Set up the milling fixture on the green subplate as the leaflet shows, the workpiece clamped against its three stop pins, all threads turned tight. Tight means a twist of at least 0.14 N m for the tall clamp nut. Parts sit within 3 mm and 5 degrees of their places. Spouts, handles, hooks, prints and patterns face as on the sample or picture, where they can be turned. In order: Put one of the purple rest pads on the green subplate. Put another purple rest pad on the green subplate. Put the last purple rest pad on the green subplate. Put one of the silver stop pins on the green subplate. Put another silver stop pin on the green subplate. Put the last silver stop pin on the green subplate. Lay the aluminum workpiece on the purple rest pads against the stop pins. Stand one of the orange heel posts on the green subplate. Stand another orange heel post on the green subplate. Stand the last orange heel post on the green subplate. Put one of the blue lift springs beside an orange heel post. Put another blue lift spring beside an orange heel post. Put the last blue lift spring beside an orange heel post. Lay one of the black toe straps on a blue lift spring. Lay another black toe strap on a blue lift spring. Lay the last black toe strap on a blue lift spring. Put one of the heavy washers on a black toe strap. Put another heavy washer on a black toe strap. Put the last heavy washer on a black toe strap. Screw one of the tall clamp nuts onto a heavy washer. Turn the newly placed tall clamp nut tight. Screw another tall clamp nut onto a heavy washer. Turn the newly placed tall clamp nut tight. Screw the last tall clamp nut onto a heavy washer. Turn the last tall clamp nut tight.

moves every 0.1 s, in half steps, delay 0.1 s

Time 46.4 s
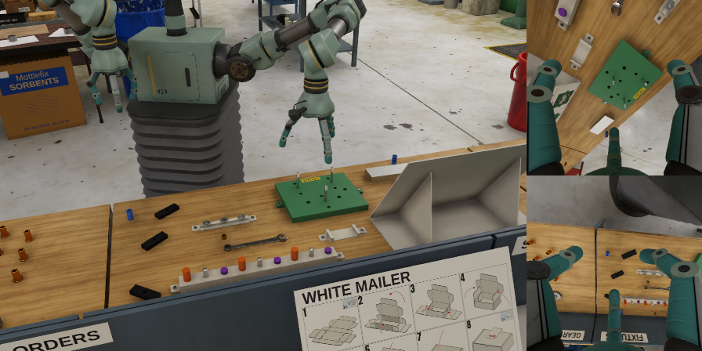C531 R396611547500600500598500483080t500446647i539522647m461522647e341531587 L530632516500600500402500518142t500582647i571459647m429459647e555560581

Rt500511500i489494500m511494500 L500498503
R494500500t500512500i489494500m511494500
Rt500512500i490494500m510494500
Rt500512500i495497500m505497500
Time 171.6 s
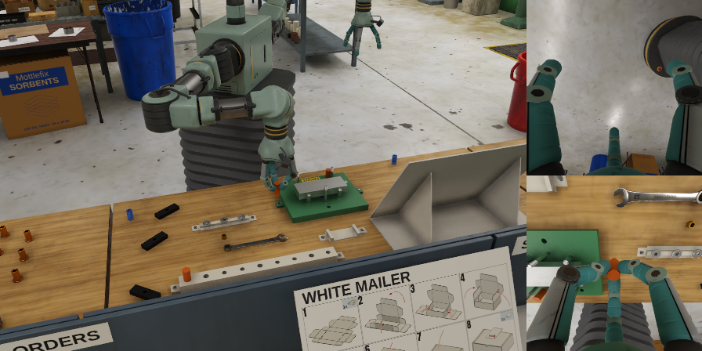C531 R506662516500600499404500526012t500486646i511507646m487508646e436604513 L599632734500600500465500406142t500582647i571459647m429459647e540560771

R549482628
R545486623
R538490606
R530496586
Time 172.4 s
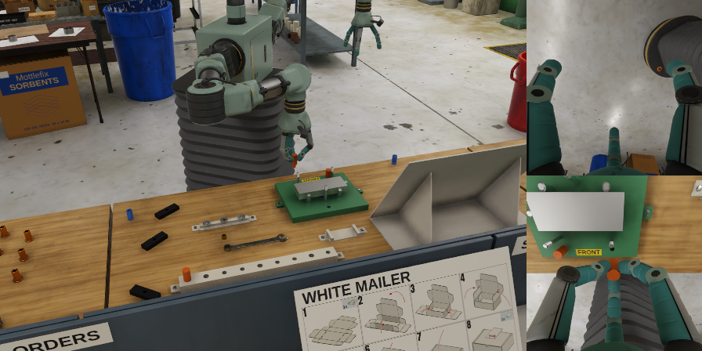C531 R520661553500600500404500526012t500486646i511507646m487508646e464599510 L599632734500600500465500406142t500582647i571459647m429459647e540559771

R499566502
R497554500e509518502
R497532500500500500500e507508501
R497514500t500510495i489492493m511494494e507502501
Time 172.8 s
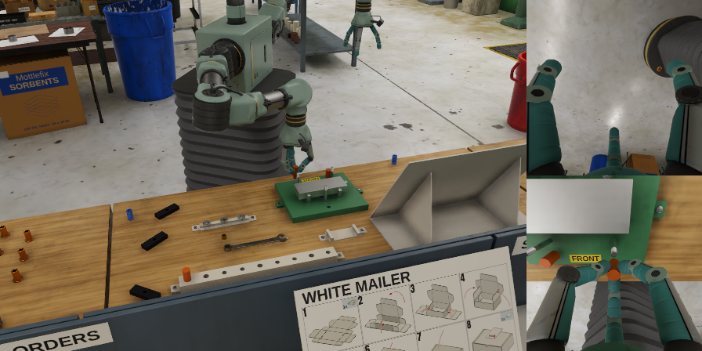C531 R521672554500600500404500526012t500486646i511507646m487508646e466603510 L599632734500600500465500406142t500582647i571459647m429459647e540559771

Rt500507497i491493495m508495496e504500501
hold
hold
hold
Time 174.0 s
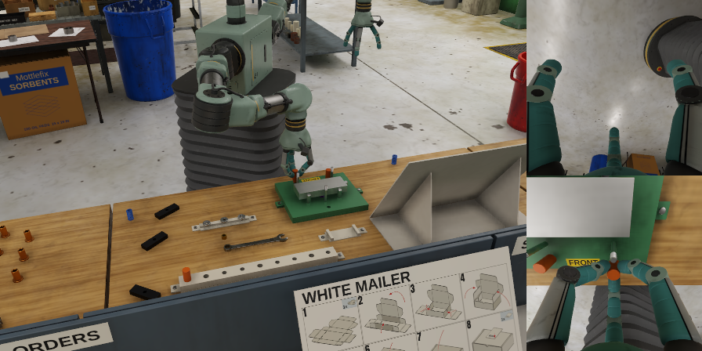C531 R520674553500600500404500526013t500485646i512507646m487507646e466604510 L599632734500600500465500406142t500582647i571459647m429459647e540559771

R497514503
R499514502
R499516502
R497516500
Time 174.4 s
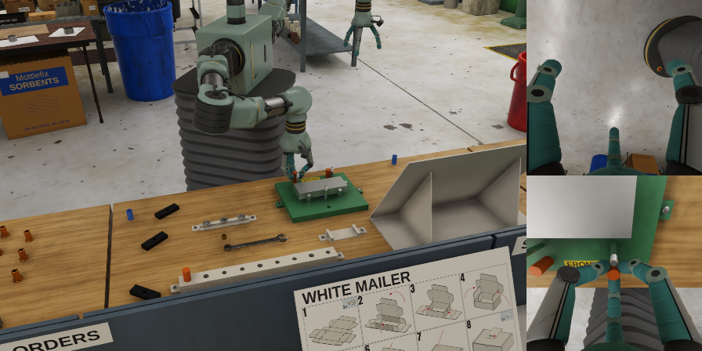C531 R520676554500600500404500526013t500485646i512507646m487508646e467605510 L599632734500600500465500406142t500582647i571459647m429459647e540559771

R496512502t500509496
Rt500510496i489493494m510494495
Rt500511495i488492493m511493494
Ri487491492m512493493
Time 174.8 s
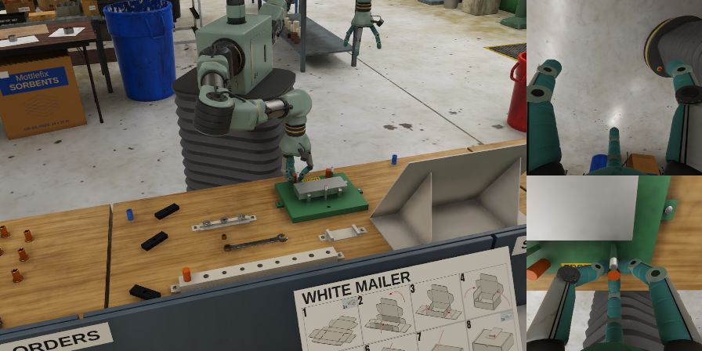C531 R520678554500600500404500526012t500486646i512507646m487508646e467605510 L599632734500600500465500406142t500582647i571459647m429459647e540559771

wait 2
Rt500506497i493496496m506496497
R497498500t500501500i500500501m500500501
Rt500498500i501501500m499501500
Rt500497500i502501500m498501500
Rt500496499i503502499m497502499
Rt500494500i507504500m494503500
hold
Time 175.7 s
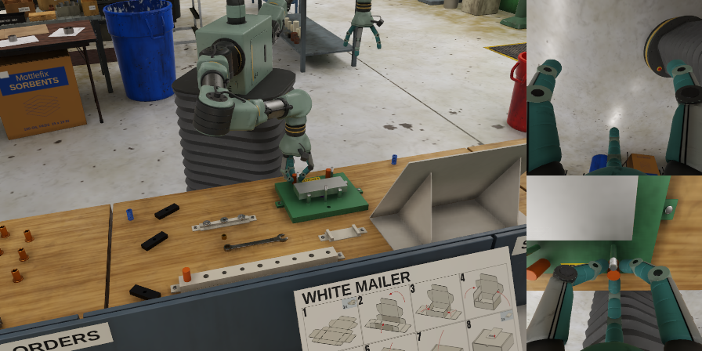C531 R520678554500600500404500526019t500482646i515509646m485509646e467606510 L599632734500600500465500406142t500582647i571459647m429459647e540559771

hold
Ri502501500
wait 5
R499490502
R499474502
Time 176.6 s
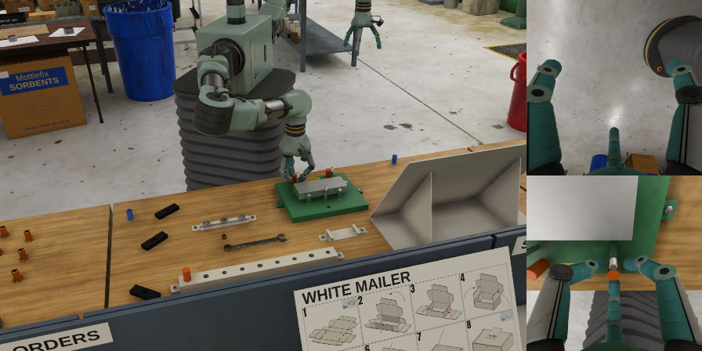C531 R520678554500600500404500526030t500477647i520512647m480512646e467606510 L599632734500600500465500406142t500582647i571459647m429459647e540559771

R499454502
R498436499
R492432494
R486438483
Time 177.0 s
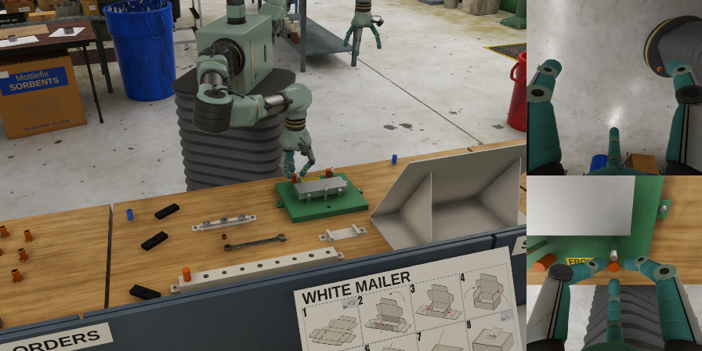C531 R520674554500600500404500526030t500477647i520512647m480512646e466603510 L599632734500600500465500406142t500582647i571459647m429459647e540559771

R473454467
R463474450
R452488430
R439498411
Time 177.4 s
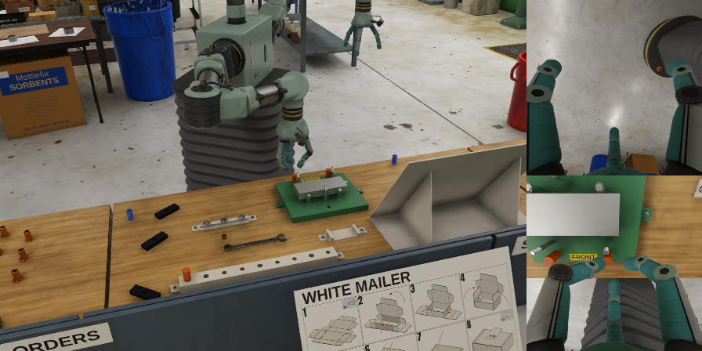C531 R518664551500600500404500526030t500477647i520512647m480512646e459601510 L599632734500600500465500406142t500582647i571459647m429459647e540559771

R429500395
R423502387
R420500384
R420500384
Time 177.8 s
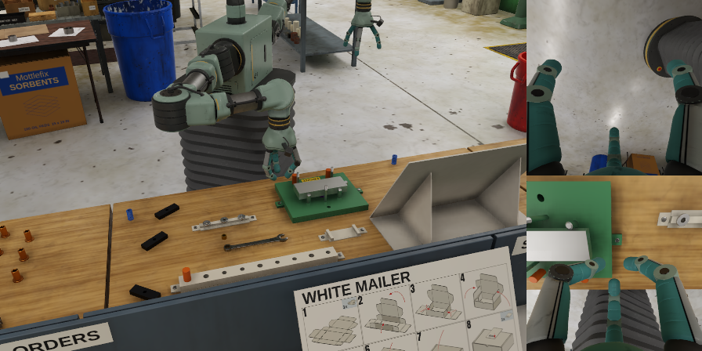C531 R508664535500600500404500526030t500477647i520512647m480512646e439604512 L599632734500600500465500406142t500582647i571459647m429459647e540559771

R420500384e415524535
R421500383
R421500383
R420500384
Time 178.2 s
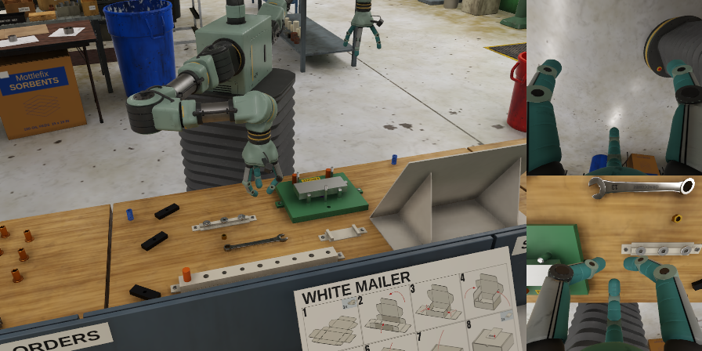C531 R494664513500600500404500527030t500477647i520512647m480512646e423607518 L599632734500600500465500406142t500582647i571459647m429459647e540559771

R420500384
R420500384e476500513
R420500384e485502508
R420500384e496500502
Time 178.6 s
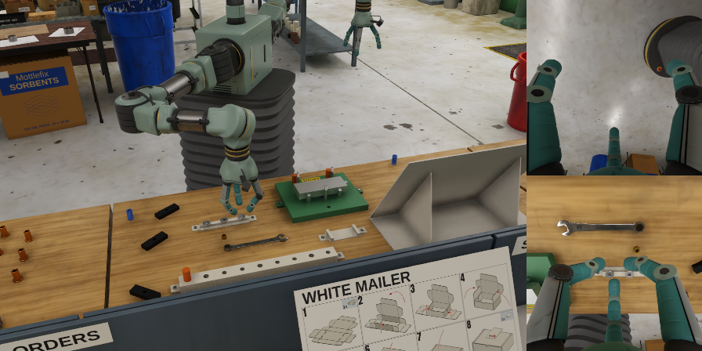C531 R480665493500600500404500526030t500477647i520512647m480512646e416608521 L599632734500600500465500406142t500582647i571459647m429459647e540559771

R420500384e505496497
R421500383e515490492
R423500387e530494483
R426500390
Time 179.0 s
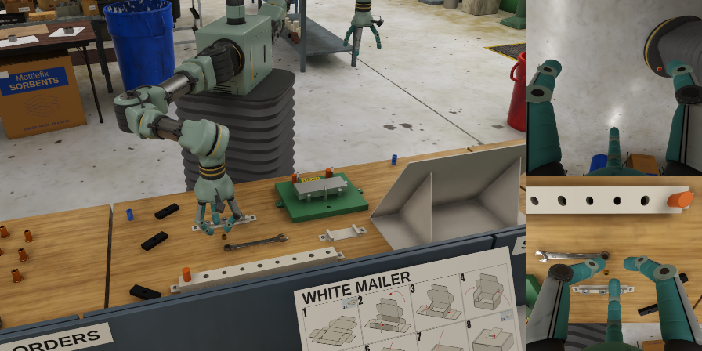C531 R469665476500600501404500527030t500477647i520512647m480512646e416607521 L599632734500600500465500406142t500582647i571459647m429459647e540559770

R433498403
R444498418
R457502440
R468510457
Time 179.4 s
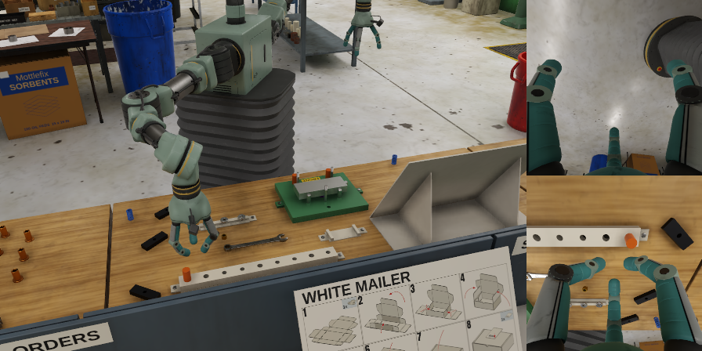C531 R456666456500600501404500526030t500477647i520512647m480512646e422606518 L599632734500600500465500406142t500582647i571459647m429459647e540559771

R480518475
R489524485498502499500
R494522495
R497514500
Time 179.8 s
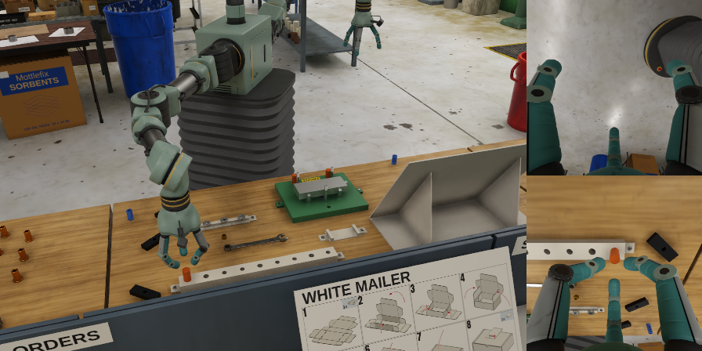C531 R452669450500600500404500526030t500477647i520512647m480512646e427606516 L599632734500600500465500406142t500582647i571459647m429459647e540559771

hold
hold
hold
hold
hold
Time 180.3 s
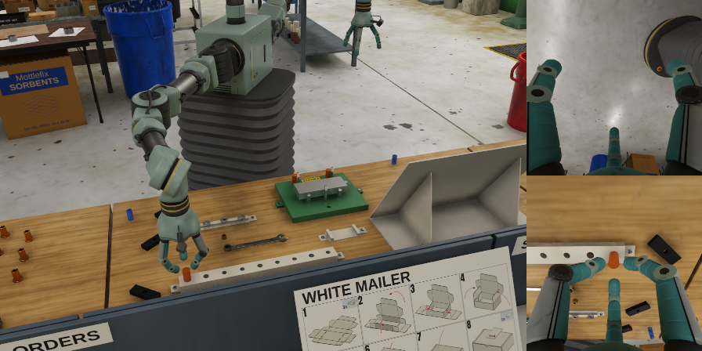C531 R451671449500600500404500527030t500477647i520512647m480512646e427606516 L599632734500600500465500406142t500582647i571459647m429459647e540559771

R500496503
R502496504
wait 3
R497506503
R497514503
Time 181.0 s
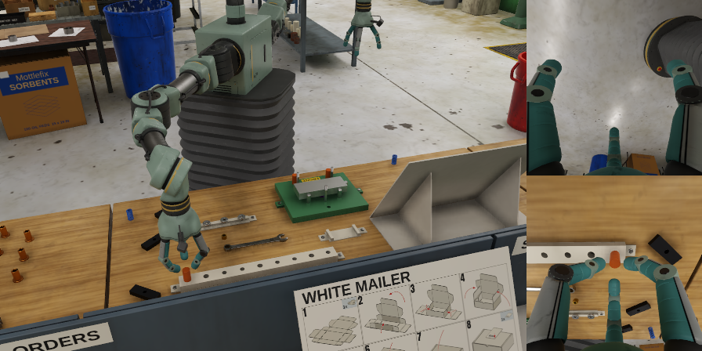C531 R452671450500600500404500527030t500477647i520512647m480512646e427606516 L599632734500600500465500406142t500582647i571459647m429459647e540559771

R497520500
R499518502
R499514502
R499512502
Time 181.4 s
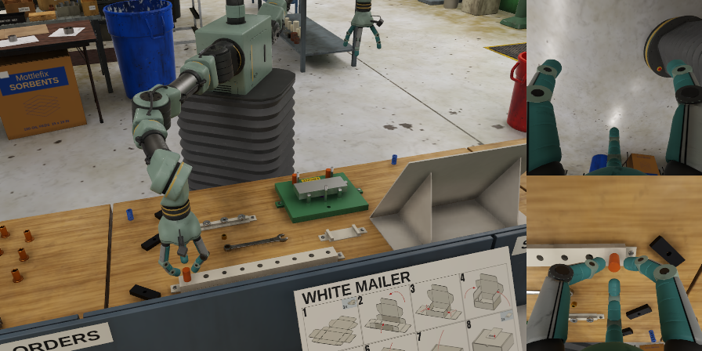C531 R452674450500600500404500527030t500477647i520512647m480512646e428606515 L599632734500600500465500406142t500582647i571459647m429459647e540559771

R499512502
R499514502
hold
hold
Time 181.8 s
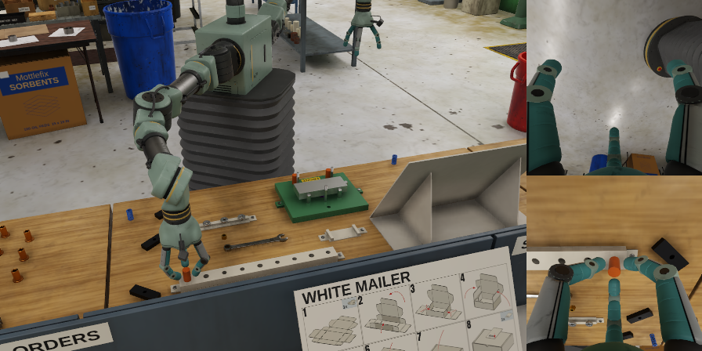C531 R452676449500600500404500527030t500477647i520512647m480512646e428606515 L599632734500600500465500406142t500582647i571459647m429459647e540559771

hold
hold
Rt500505500i495497500m504498500
hold
Rt500505500
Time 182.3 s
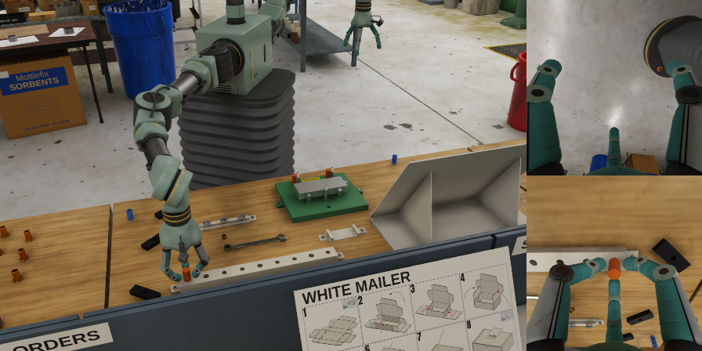C531 R452678450500600500404500527026t500480647i518511647m481511646e429606515 L599632734500600500465500406142t500582647i571459647m429459647e540559771

R499498502t500505500i495497500m504498500
Rt500505500i495497500m504498500
Rt500505500i495497500m504498500
Rt500500499i499499499m504497500
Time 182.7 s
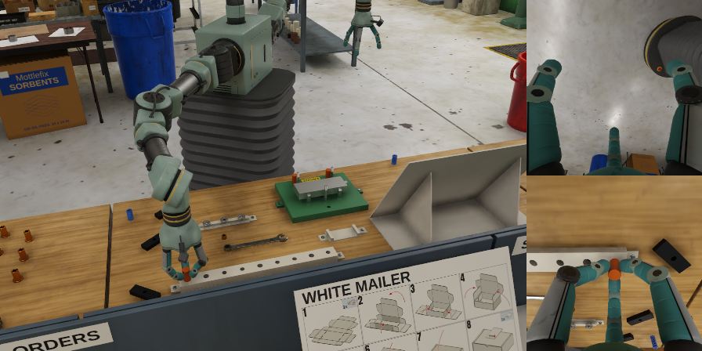C531 R452678449501600500404501527016t500485647i514508647m486509647e429606515 L599632734500600500465500406142t500582647i571459647m429459647e540559771

Rt500503499i496497498m503498499
Rt500507496i490494494m507495495
Rt500510496i488494494m509495495
hold
